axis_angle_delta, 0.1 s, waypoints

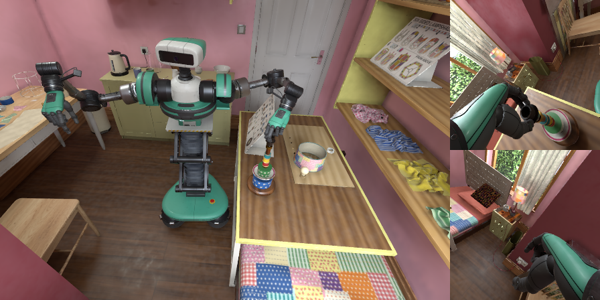R 417 -410 1209, 0 17 -99, 100 10 1, 39, tips 15 10 125, 15 83 126, 6 44 74, -10 40 66, -21 39 59. L 352 423 1124, -2 1 -100, -78 62 2, 29, tips 14 -26 124, 24 -69 125, 6 -70 126, -10 -43 56, -22 -42 51. Base. Camera 1147 172 1705, -77 4 -64, 2 100 3

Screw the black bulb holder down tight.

right position: -0.1 -0.1 0.0; rotation: 0.66 0.66 0.35 0.6; gripper: 3.9; thumb: 0.0 0.0 0.0; index: 0.0 0.1 0.0; middle: 0.0 0.0 0.0; ring: 0.0 0.0 0.0; little: 0.1 0.0 0.0
left position: 0.0 -0.1 0.1; rotation: 0.01 -0.01 1.00 52.0; gripper: 3.4; thumb: 0.0 0.4 0.0; index: 0.0 -0.2 0.0; middle: 0.0 -0.2 0.0; ring: 0.0 0.1 0.1; little: 0.0 0.1 0.3
base: -0.1 0.0 0.0
